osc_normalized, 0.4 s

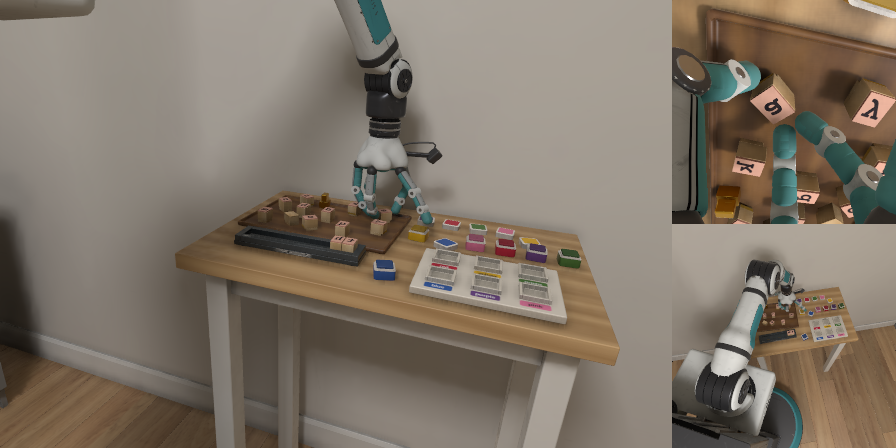R 693 7 31, 1 0 -100, -95 32 -1, 32, tips 0 -39 147, 112 -36 129, 10 13 147, -9 13 147, -112 -36 129. Base. Camera 18 -550 328, 66 66 -36, 72 -69 4

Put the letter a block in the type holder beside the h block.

[0.000, 0.000, -0.004, 0.000, 0.000, 0.000, 0.72, 0.000, 0.037, 0.006, 0.000, 0.000, 0.000, -0.019, -0.019, 0.000, 0.018, -0.026, -0.007, 0.000, 0.000, 0.000, 0.000, 0.000, 0.000]
